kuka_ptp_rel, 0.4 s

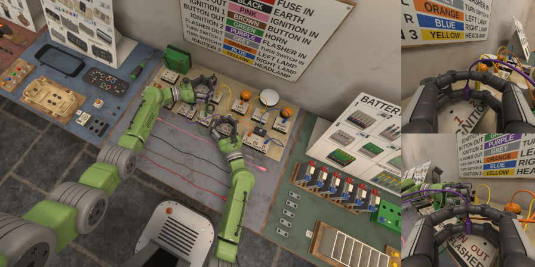R joints -9 -8 24 72 103 -38 6, 619 29 71, 74 67 -2, 67 -74 0, 0, tips 18 -7 131, 18 5 131, -18 11 131, -18 -11 130. L joints 13 25 15 39 109 -70 9, 738 122 71, 67 -74 -10, -74 -67 -1, 0, tips 18 7 132, 18 -5 132, -18 -12 132, -18 10 131. Torso joints 721. Base. Camera 297 -50 790, 29 16 -94, 46 -89 -1

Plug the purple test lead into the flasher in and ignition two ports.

R: PTP_REL {A1 -0.01, A2 -0.80, A3 0.53, A4 0.74, A5 -0.53, A6 0.03, A7 0.58}
R: GRIP(25.4)
R: SET_thumb({thumb_x 0.0, thumb_y -18.0, thumb_z 6.0})
R: SET_index({index_x 0.0, index_y 24.7, index_z 8.9})
R: SET_middle({middle_x 0.0, middle_y 20.1, middle_z 9.0})
R: SET_ring({ring_x 0.0, ring_y -19.1, ring_z 9.0})
L: PTP_REL {A1 0.29, A2 -1.23, A3 0.93, A4 1.12, A5 -0.29, A6 -0.37, A7 0.90}
L: GRIP(24.9)
L: SET_thumb({thumb_x 0.0, thumb_y 19.3, thumb_z 6.0})
L: SET_index({index_x 0.0, index_y -26.0, index_z 8.8})
L: SET_middle({middle_x 0.0, middle_y -21.4, middle_z 7.9})
L: SET_ring({ring_x 0.0, ring_y 21.7, ring_z 8.4})
